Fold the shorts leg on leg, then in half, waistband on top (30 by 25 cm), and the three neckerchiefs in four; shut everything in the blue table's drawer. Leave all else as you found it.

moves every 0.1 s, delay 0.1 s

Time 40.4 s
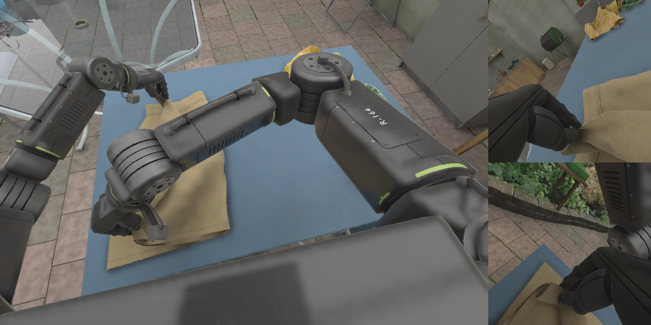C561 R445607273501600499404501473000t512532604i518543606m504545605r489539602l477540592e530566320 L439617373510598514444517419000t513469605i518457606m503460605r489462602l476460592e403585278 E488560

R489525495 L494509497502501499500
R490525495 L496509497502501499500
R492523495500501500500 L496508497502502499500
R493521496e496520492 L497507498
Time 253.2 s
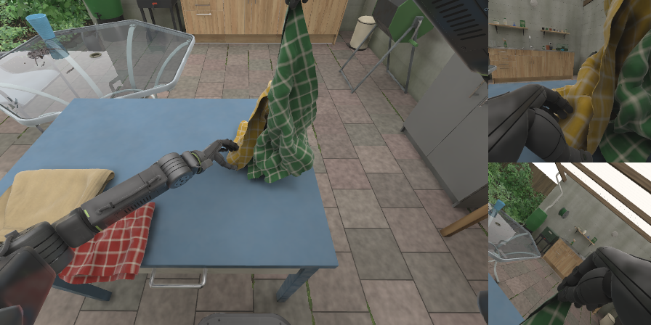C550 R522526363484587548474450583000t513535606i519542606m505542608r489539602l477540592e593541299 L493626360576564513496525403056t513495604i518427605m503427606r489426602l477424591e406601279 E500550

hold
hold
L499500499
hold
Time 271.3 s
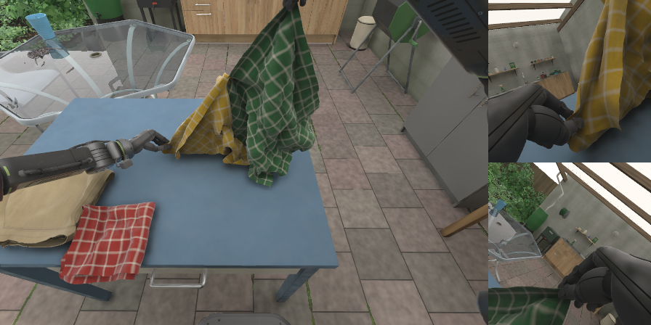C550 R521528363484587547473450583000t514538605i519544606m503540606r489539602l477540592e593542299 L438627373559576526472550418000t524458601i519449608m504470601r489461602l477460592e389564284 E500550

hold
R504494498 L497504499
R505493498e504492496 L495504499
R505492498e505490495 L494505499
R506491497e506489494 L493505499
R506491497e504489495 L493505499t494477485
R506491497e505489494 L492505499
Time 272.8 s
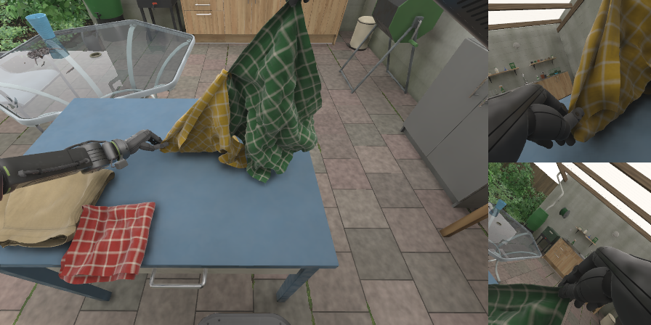C550 R522526363484587547473451583000t515539605i519545606m503539606r489539602l477540592e597534294 L434628373559576526472550418000t533449595i518456606m504471600r489461602l477460592e390564285 E500550

hold
Lt485489494
R505492497
Lt484492496
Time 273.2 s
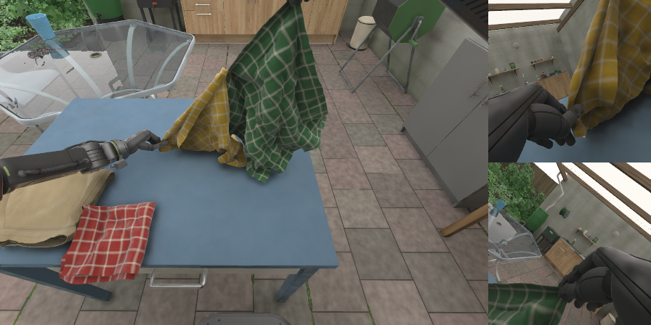C550 R522526363484587547473451583000t515539605i519545606m503538606r489539602l477540592e597534294 L434628373559577526471550418000t534446593i517460605m504471600r489461602l477460592e390564285 E500550

hold
hold
hold
hold
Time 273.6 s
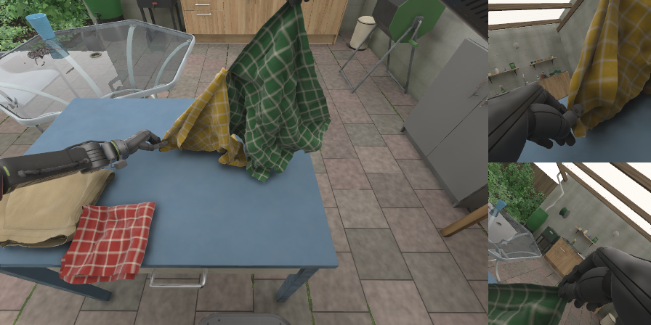C550 R522526363484587547473451583000t515539605i519545606m503538606r489539602l477540592e597534294 L434628373559577526471550418000t534446593i517460605m504471600r489461602l477460592e390564285 E500550

hold
hold
hold
hold
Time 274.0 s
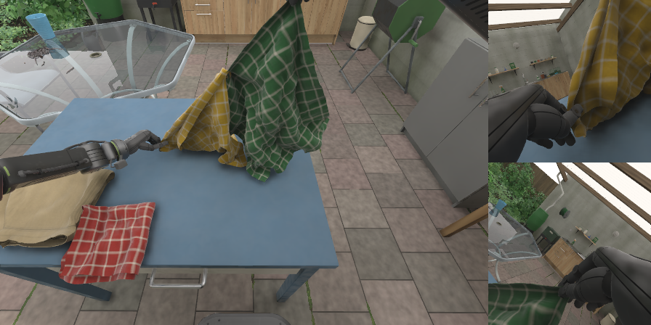C550 R522526363484587547473451583000t515539605i519545606m503538606r489539602l477540592e597534294 L434628373559577526471550418000t534446593i517460605m504471600r489461602l477460592e390564285 E500550

hold
hold
hold
hold
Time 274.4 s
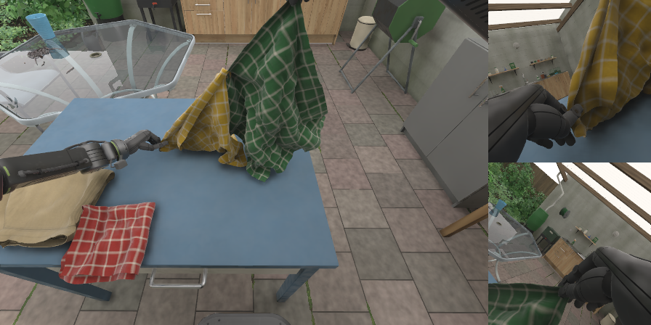C550 R522526363484587547473451583000t515539605i519545606m503538606r489539602l477540592e597534294 L434628373559577526471550418000t534446593i517460605m504471600r489461602l477460592e390564285 E500550

hold
hold
hold
R502491498502501500500 L506499497500499501500
R499491497503501500500t502529484i497479491m501491495 L517493495500499503500t483496499i498516492m500499501
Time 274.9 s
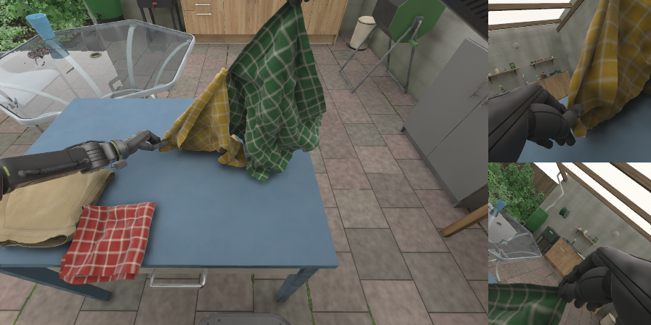C550 R522526363484587547473451583000t515539605i519545606m503538606r489539602l477540592e597534294 L434628373559577526471550418000t534446593i517460605m504471600r489461602l477460592e390564285 E500550

R495490497504501501500t501526487i497481492m501492495 L529487493500498504500t483499501i499513493m500498502
R491490496504500501500t501523489i497483493m501493496 L538482492500499505500t482501503i499512495m500497503
R489492496504500502500t501522490i498484493m501494496 L543478491501499505500t482502504i499509496
R487494496504500501500t501520491i497485494m501495497 L546476491501499506500t483503504m500498501
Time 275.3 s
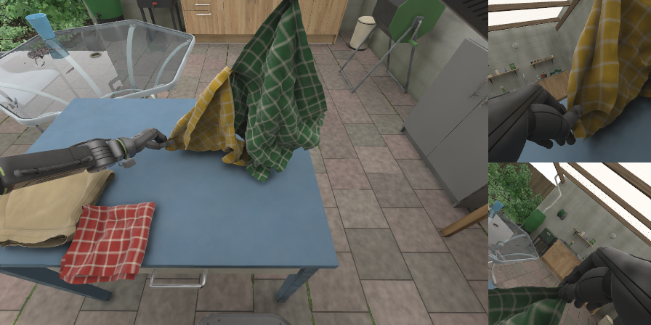C550 R520524363484585550474447581000t514539605i520545606m503537605r489539602l477540592e595533295 L443624372554579528470549418000t533447594i517460605m504468602r489461602l477460592e387563282 E500550

R488496497504500501500t501520492 L543478492501499505500t482503503
R490497498503500501500t500519492 L536481493501500505500t481499502i497507497
R494498498502500501500i494487495 L524487495i497504498
Rt500518492m502496497 Lt482497501
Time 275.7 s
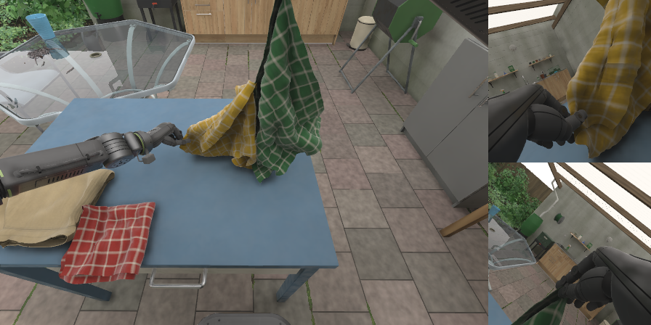C550 R516522362483583553475444579000t514539605i523544606m502537605r489539602l477540592e593532296 L456618370549582529468548418000t534454598i518466603m504467603r489461602l477460592e387567281 E500550

Rt501517493
R500499499
Lm500499500
hold
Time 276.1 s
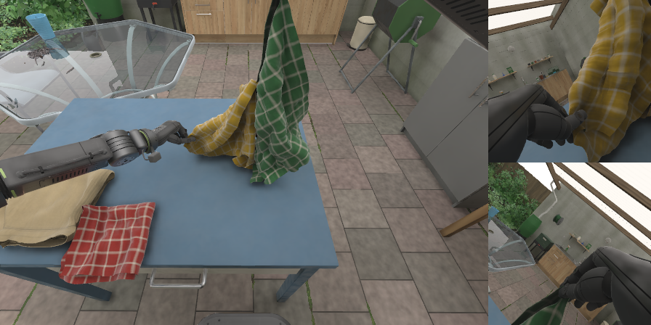C550 R516522362483583554475444579000t514539605i516546606m504539606r489539602l477540592e593532297 L458617369548583529467548419000t533453598i516467602m504467603r489461602l477460592e387567281 E500550

hold
R501499498
hold
hold
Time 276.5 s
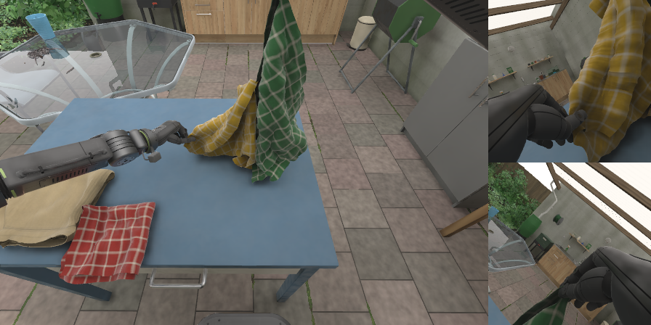C550 R515522362483583554475444579000t514539605i516546606m504539606r489539602l477540592e593532296 L458617369548583529467548419000t533453598i516467602m504466603r489461602l477460592e387567281 E500550

hold
hold
hold
hold
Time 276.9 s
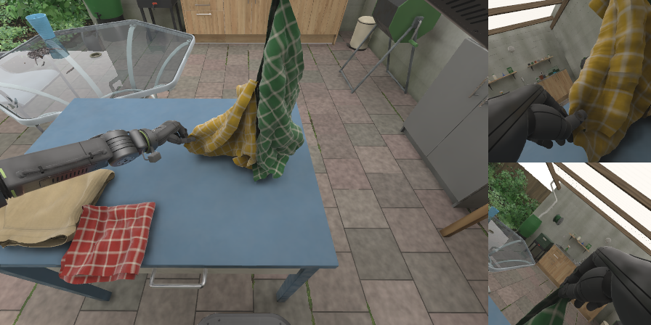C550 R516522362483583554475444579000t514539605i516546606m504539606r489539602l477540592e593532296 L458617369548583529467548419000t533453598i516467602m504466603r489461602l477460592e387567281 E500550

hold
hold
hold
hold
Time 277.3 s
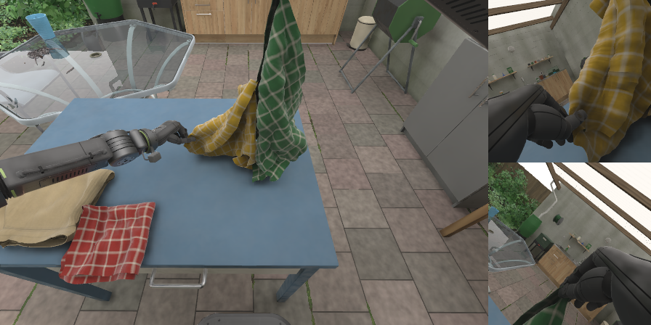C550 R516522362483583554475444579000t514539605i516546606m504539606r489539602l477540592e593532296 L458617369548583529467548419000t533453598i516467602m504466603r489461602l477460592e387567281 E500550

hold
hold
hold
hold
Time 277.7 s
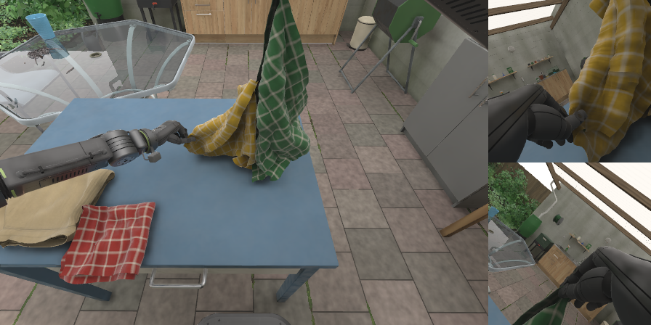C550 R516522362483583554475444579000t514539605i516546606m504539606r489539602l477540592e593532296 L458617369548583529467548419000t533453598i516467602m504466603r489461602l477460592e387567281 E500550

hold
hold
hold
hold
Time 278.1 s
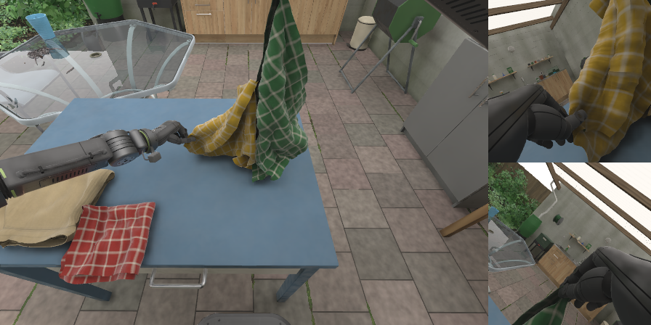C550 R516522362483583554475444579000t514539605i516546606m504539606r489539602l477540592e593532296 L458617369548583529467548419000t533453598i516467602m504466603r489461602l477460592e387567281 E500550

hold
hold
hold
hold
